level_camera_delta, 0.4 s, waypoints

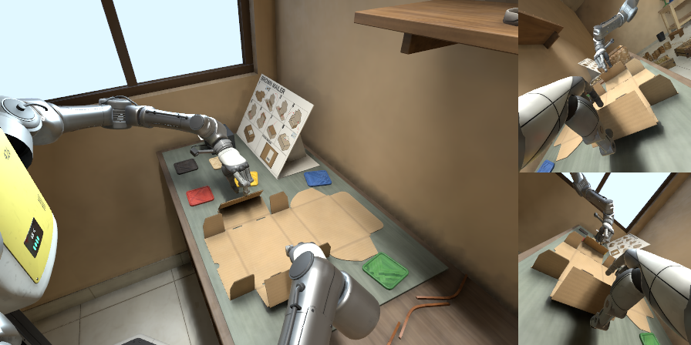R 51 595 430, -9 93 36, -23 -37 90, 61, tips 10 -2 134, 16 103 135, 7 47 80, -11 43 71. L -94 603 745, 22 92 -32, -53 39 76, 32, tips 14 -18 123, 16 -84 124, 7 -47 80, -11 -43 71. Base. Camera 690, -3 58 82, 100 6 0

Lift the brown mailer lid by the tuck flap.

R500450502487500497499t500500500i500501500m500500500r500500500 L498454506509501506501t500500500i500500500m500500500r500500500 B500500500
